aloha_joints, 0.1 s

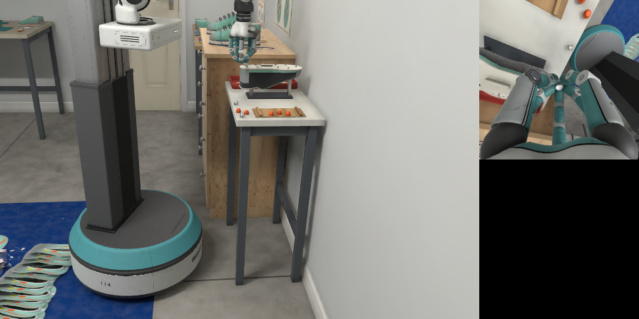R joints -22 18 127 -1 34 -147, 444 163 999, 0 -1 -100, -98 18 0, 13, tips 0 -16 146, 15 -4 146, 8 11 145, -8 11 145, -14 -4 145. Torso joints 772. Camera 830 -1531 1379, -20 88 -43, 97 23 3
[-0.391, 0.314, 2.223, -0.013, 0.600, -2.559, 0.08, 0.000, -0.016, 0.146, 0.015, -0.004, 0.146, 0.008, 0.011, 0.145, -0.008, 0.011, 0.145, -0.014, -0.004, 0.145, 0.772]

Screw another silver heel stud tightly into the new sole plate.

[-0.477, 0.374, 2.143, -0.001, 0.618, -2.666, 0.00, 0.000, -0.008, 0.141, 0.002, -0.001, 0.139, 0.003, 0.002, 0.140, -0.003, 0.004, 0.140, -0.002, -0.002, 0.138, 0.772]
